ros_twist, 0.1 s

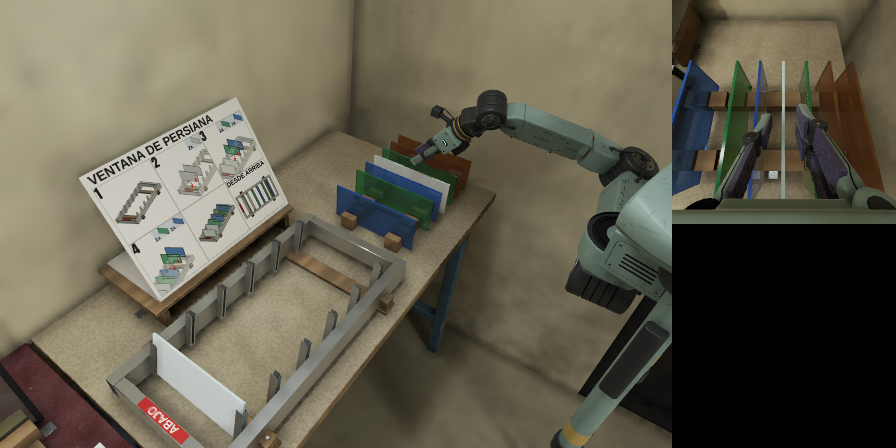R 774 -78 164, 61 17 -77, 26 -96 0, 30. Camera 67 791 890, 58 -47 -67, -62 -78 2

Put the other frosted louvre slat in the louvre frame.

twist: {linear: {x: 0.052, y: 0.017, z: -0.130}, angular: {x: 0.00, y: 0.00, z: 0.00}}
gripper: {position: 0.030}
